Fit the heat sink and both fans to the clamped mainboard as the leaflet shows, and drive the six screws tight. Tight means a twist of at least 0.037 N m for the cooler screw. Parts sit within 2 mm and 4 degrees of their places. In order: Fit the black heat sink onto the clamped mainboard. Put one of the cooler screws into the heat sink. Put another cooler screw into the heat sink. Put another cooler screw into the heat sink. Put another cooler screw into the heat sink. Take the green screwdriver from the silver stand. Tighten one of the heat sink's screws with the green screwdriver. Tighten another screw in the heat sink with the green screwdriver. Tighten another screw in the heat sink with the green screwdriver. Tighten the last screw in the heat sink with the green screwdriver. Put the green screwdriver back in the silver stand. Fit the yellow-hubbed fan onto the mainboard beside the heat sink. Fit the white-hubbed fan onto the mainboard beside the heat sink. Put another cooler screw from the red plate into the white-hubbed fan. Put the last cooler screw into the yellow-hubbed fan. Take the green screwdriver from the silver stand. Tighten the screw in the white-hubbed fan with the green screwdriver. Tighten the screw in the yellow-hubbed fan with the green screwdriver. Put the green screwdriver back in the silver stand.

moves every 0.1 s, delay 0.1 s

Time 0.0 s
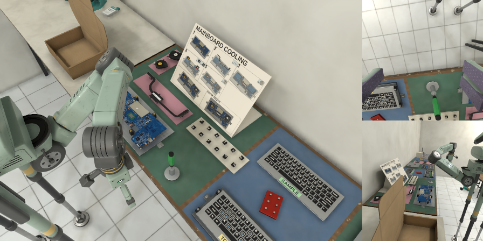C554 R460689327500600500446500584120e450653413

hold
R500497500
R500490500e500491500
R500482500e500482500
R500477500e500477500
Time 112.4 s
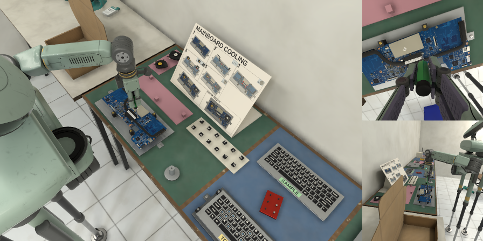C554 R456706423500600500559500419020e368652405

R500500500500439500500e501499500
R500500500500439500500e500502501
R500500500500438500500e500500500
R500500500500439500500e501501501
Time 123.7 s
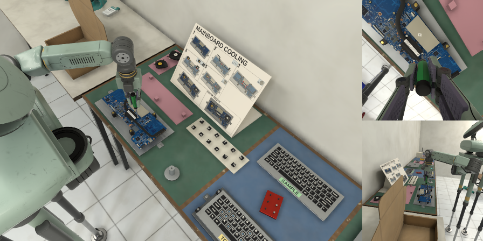C554 R456706423500600500597500523020e368652405

R500500500500439500500e501499500
R500500501500442500500e501499500
R500500501500463500500
R500500500500484500500
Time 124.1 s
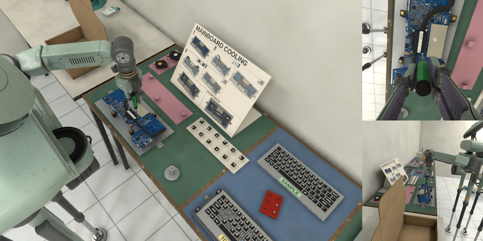C554 R456706423500600500550500587020e368652405

hold
R500500500
hold
R500502500
R500504500500504500500
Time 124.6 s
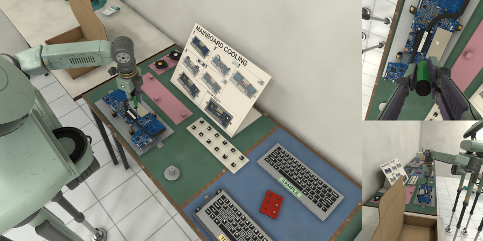C554 R456706423500600500545500590020e368651405

R500504500500524500500
R500502500500546500500
R500501500500559500500e501531514
R500501500500561500500e502527512
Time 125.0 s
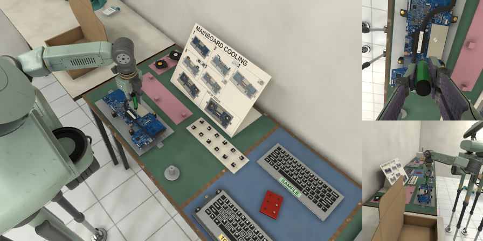C554 R456707423500600500577500563020e368659408

R500501500500562500500e500513505
R500501500500562500500e500500500
R500501500500563500500e500501500
R500501500500561500500e499499499
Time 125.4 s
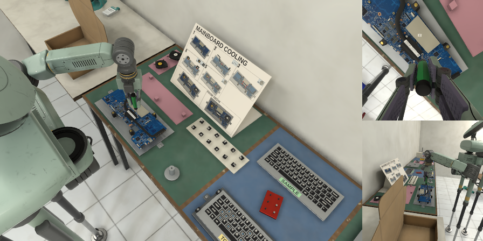C554 R456707423500600500598500481020e368662410

R500501500500562500500e500501500
R500501500500561500500e498497498
R500501500500561500500e500503501
R500501500500562500500e501502501
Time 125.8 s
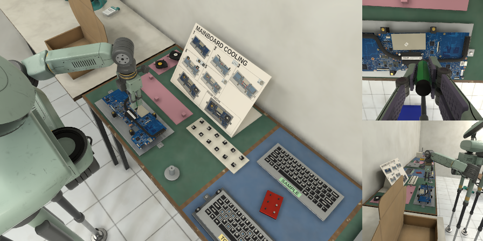C554 R456707423500600500549500413020e368662410

R500501500500563500500e502501501
R500501500500562500500e501499500
R500501500500563500500e500497499
R500501500500561500500e500500500
